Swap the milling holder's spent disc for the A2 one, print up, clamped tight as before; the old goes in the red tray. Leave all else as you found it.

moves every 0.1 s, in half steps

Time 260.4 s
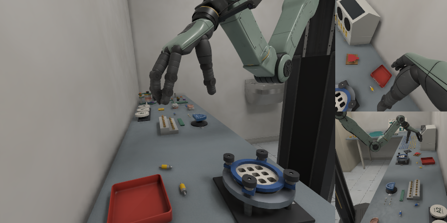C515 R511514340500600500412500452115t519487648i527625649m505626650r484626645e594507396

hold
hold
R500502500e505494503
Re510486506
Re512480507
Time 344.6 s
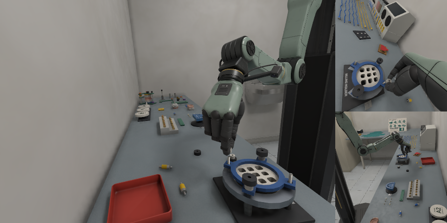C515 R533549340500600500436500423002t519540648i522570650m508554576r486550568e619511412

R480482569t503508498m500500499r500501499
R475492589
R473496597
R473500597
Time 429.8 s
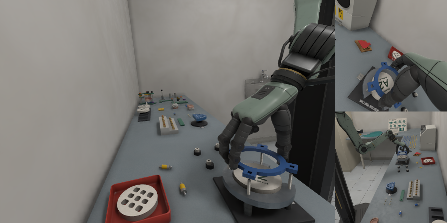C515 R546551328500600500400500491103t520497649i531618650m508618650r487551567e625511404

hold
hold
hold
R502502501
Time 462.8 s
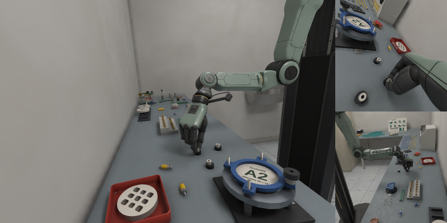C515 R521572384501600500435500424000t519542648i521571650m508552580r486550571e621513424

R500472500m500500497r500501497
R501450498m500501497
R503430490
R508420474t502510497m500501498r500501498
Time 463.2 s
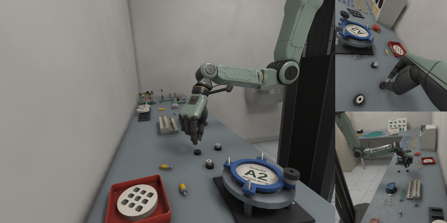C515 R521561383500600500435500424001t519542648i521571650m508553576r486551568e621513424

R512420454500498500500
R519440430
R524466413
R526484405500500500500
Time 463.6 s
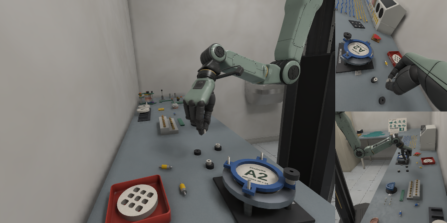C515 R525548369500600500436500423001t519543648i521571650m508554575r486551567e620513420

R527494403
R527502403
R525504406
R522510421
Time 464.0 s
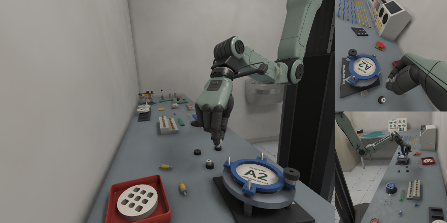C515 R531548347500600501435500424001t519543648i521571650m508554575r486551567e619512414

R517514441
R511514469
R502510492
hold
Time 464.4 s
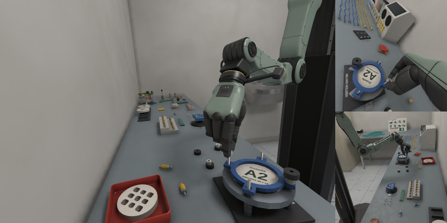C515 R533551339500600500436500424001t519543648i521571650m508554575r486551567e619511412

R501502503
hold
hold
hold
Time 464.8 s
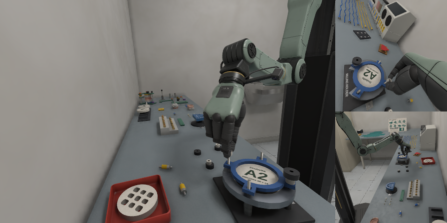C515 R534551339500600500436500424001t519543648i521571650m508554575r486551567e619511412

R498502499
R499504497
R499506497
R501508498
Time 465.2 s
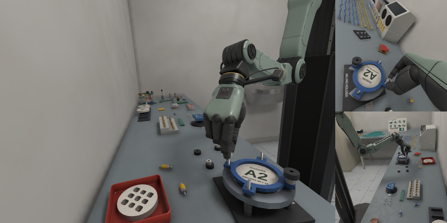C515 R533552339500600500436500424001t519543648i521571650m508554575r486551567e619511412

R500510500
R502512501
R500510500
R500510500
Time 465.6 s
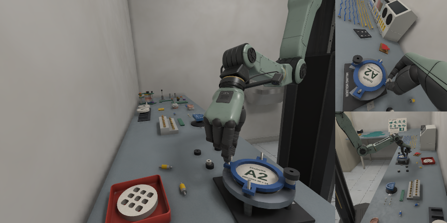C515 R534554339500600500436500423001t519543648i521571650m508554575r486551567e620512412

R500510500
R500510500
R500510500
R500510500
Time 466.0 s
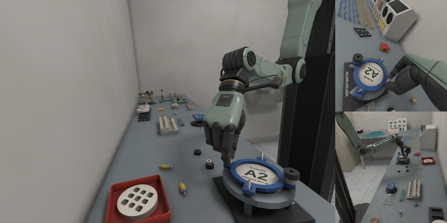C515 R533557339500600500436500424001t519543648i521571650m508554575r486551567e620512412

hold
hold
hold
Rt501505499i501495499
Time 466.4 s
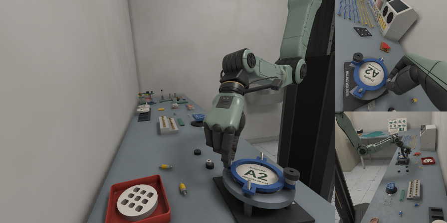C515 R533557339500600500436500424001t519543648i521571650m508554575r486551567e620512412

Rt500499500i500499500
R500500500i500501500
hold
Rt501500500i500501500
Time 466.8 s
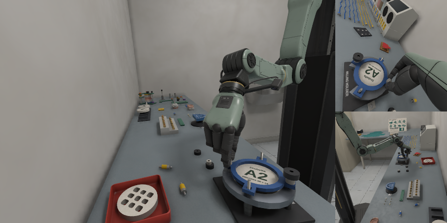C515 R533557339500600500436500424003t519541649i521573650m508554575r486551567e620512412

Rt501499500i500501500
Rt500495500i499505500m500500501r500500501
Rt500493500i499506500m500500502r500498506
Rt500495500i499504500m500499508r500497509
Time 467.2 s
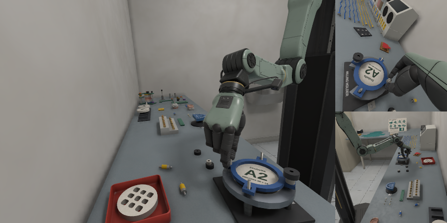C515 R533557339500600500436500424010t519537649i521577650m508554576r486551569e620512412

Rm500499506r500498509
Rm500499509r500499506
Rr500500504
Rm499500506
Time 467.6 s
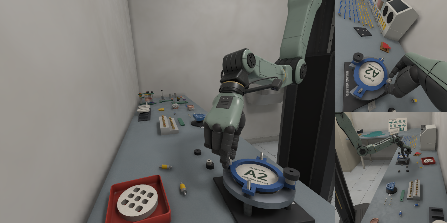C515 R533557339500600500436500424012t519534649i520579650m508552586r487548578e620512412

hold
Rr500500501
hold
Rm500500501
R500494500t500497500i500502500
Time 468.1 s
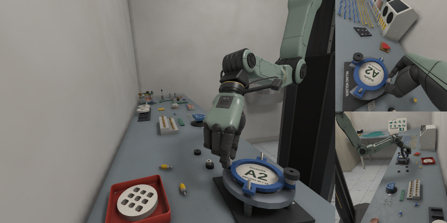C515 R533557339500600500436500424012t519534649i520579650m508552589r486548580e620512412

R500482500t500495500i499505500
R500472500t500495500
R502468501
R496470516
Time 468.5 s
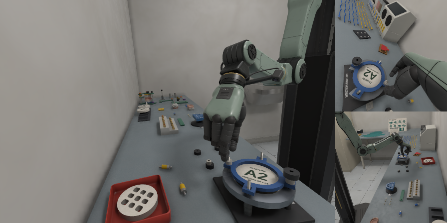C515 R533551339500600500436500424019t519529649i520583650m508552590r486548580e620511412

R486478545
R479486573
R475492589
R472498594
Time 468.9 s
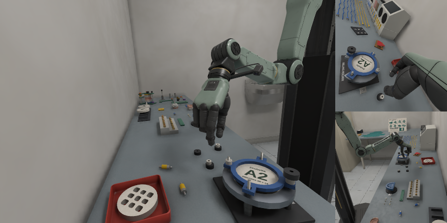C515 R529548356500600499436499423020t519529649i520583650m508552590r486548580e620512416

R471500596501502498500
R474510595
R474522591502502501500
R476544579502502501500
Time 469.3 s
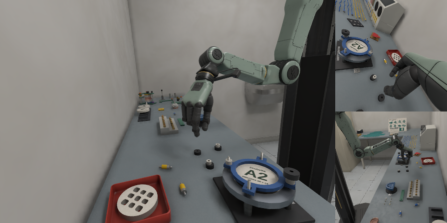C515 R523552376500600499435499424020t519529649i520583650m508552590r486548580e620513422

R483568559
R490578538
R495572518
R500552504502502501500
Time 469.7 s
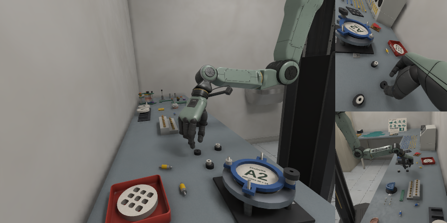C515 R521568384500600500434500425020t519529649i520583650m508552590r486548580e621513424

R502528501
R500510500
hold
R500500500
hold
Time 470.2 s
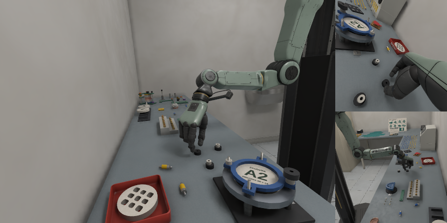C515 R521570384500600500434500425020t519529649i520583650m508552590r486548580e622513424

hold
hold
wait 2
R501508503
R502516504
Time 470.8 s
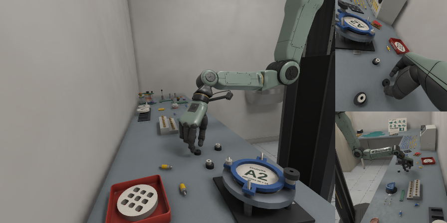C515 R521571384500600500434500425020t519529649i520583650m508552590r486548580e622513424

R502522501
R500522500
R500512500
hold
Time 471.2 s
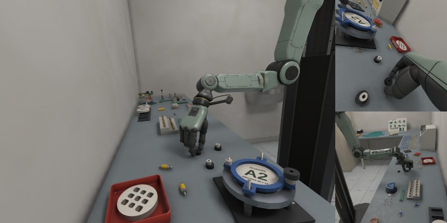C515 R521574384500600500434500425020t519529649i520583650m508552590r486548580e622513424

hold
Rt500502500i500496500
Rt500506500i501493500
Ri501493500
Rt500505500i501493499
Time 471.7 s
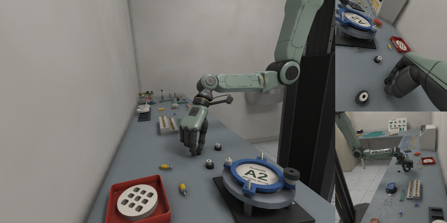C515 R521574384500600500434500425013t519534649i520579651m508552590r486548580e622513424

Rt500504500i501493500
Rt500499500i500498500
Rt501503499i501495499m500500499r500500499
Rt501508498i501491497m500500496r500500496
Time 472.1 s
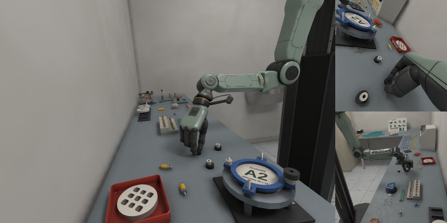C515 R521574384500600500434500425011t519534649i521576651m508552589r486548580e622513424

Rt501512497i501489496
Rm500500496r500500496
Rt501513497i502489497m500500496r500500497
Rm500500496r500500497
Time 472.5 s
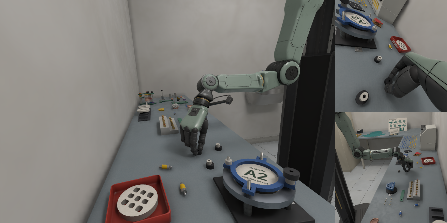C515 R521575384500600500434500425009t520535648i521574650m508552584r487549575e622513424

Rm500500496r500501497
R500498500m500500496r500501497
R500488500
R500472500m500500496r500501497
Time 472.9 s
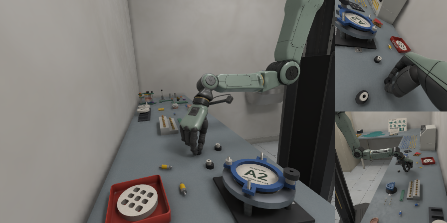C515 R521573384500600500434500425009t520536649i521575650m508553580r486550571e622513424

R499446497
R500426491
R507414476m500502498r500501498
R512412459
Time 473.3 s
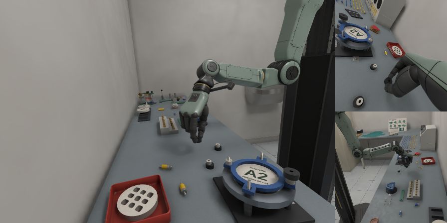C515 R522558382499600500434500425009t520536649i521575650m508553576r486551569e622513424

R516430435
R523456414
R527480403
R527492400
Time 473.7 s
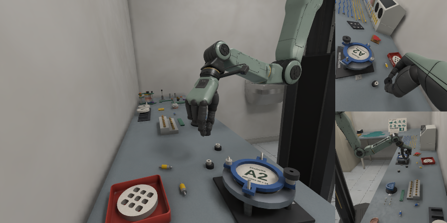C515 R526548364500600501434500425010t520536649i521575650m508555575r486551567e621513419

R528500398
R526504402
R522508416
R518512436
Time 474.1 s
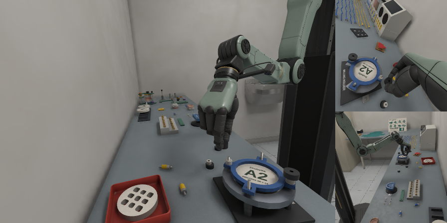C515 R532548343500600501434501425010t520536649i521575650m508555575r486551567e619511413

R510512466
R503508490
R499504502
R501502503
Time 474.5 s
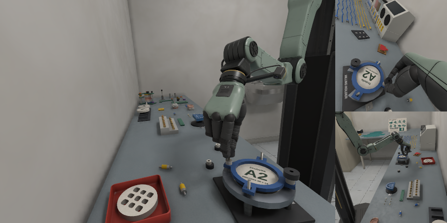C515 R533550338500600500434500425010t520536649i521575650m508555575r486551567e619511411

hold
R500500500
hold
R497502501
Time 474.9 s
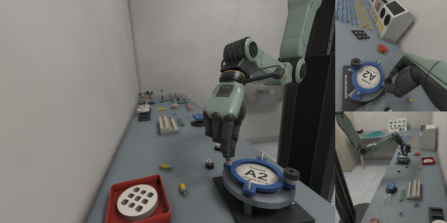C515 R533550339500600500434500425010t520536649i521575650m508555575r486551567e619511412

R497506501
R498506499
R500506500
R500508500
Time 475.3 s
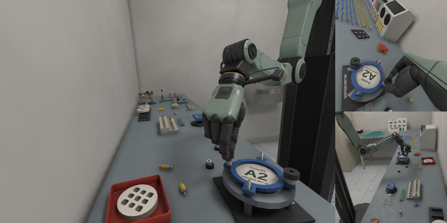C515 R533552339500600500434500425010t520536649i521575650m508555575r486551567e619511412

R500508500
R500508500
R500508500
hold
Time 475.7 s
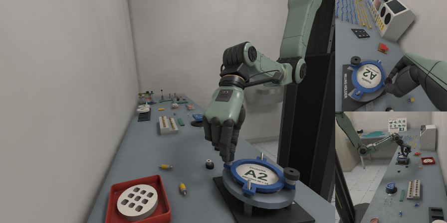C515 R533553339500600500434500425010t520535649i521574650m508555575r486551567e619511412

R500504500
hold
hold
R500504500500526500500
R499504502500552500500
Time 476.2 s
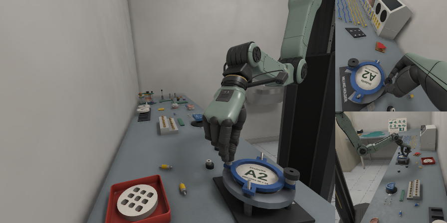C515 R533553339500600500424500435010t519536649i521574650m508555575r486551567e620512412

R499504502500560500500
R500504500500562500500
R500504500500562500500
R499504502501562498500
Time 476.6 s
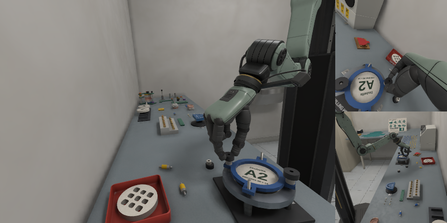C515 R533553339500600499403500476010t519536648i521574650m508555575r486551567e623512409

R499504502503564499500
R500504500502566501500
R500504500502568501500
R501504503501574498500t503512497
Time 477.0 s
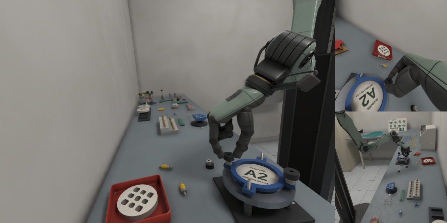C515 R533553339500600499404500526010t519536648i521574650m508555575r486551567e620509402

R502504501501572498500t503509498i501492498
R500502500503546499500t500503499i500497499
Rt499500500i500501500
Rt500499500
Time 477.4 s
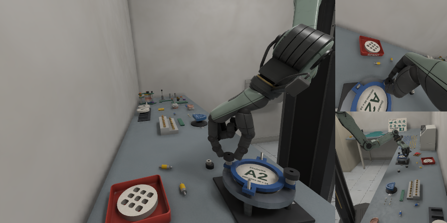C515 R533553339500600499414501552012t518534649i521576650m508555575r486551567e616506394

Ri500501500
Rt500499500i500501500
Rt500497500i500503500
R500500500500502500500t500493500i499508500m500498503r500499503
Rt501494500i499506500m500499506r500498507
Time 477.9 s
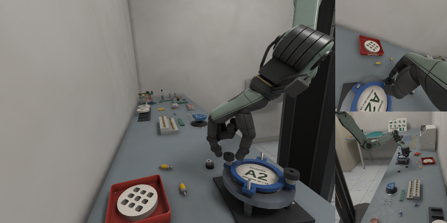C515 R533554339500600500415501552019t518529649i521581650m508553577r486551569e615505393

Rt501498500m500500507r500498509
Rm500500507r500498508
Rm500500503r500499505
Ri499500500m500500503r500500503
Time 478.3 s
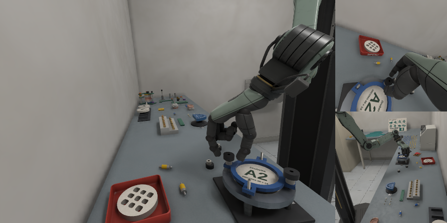C515 R533554339500600500415501552021t519528649i520583650m508553584r487548578e615505393

Rm500500503
hold
Rm500500503
hold
R500498500m500500502
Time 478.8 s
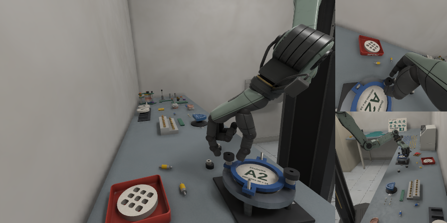C515 R533554339500600500415501552021t519528649i520584650m508553588r487549579e615505393

R500488500m500500502
R500478500t500502500i500497500
R500470500t500505500i501495500
R501468507t500505500
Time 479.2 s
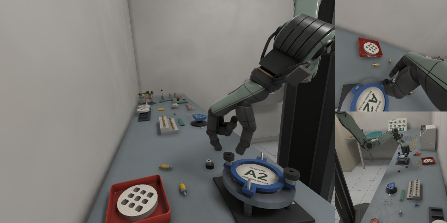C515 R533548339500600499415501552016t519531649i520580650m508553590r487549579e615505393

R505480535t500502499i500496499
R512496569500502500500t501506499i501492498m500500498r500500498
R517500592500506500500t500499500i500499500m499500500r500500501
R518500602500508500500t500503500i500497500m500500499r500499500
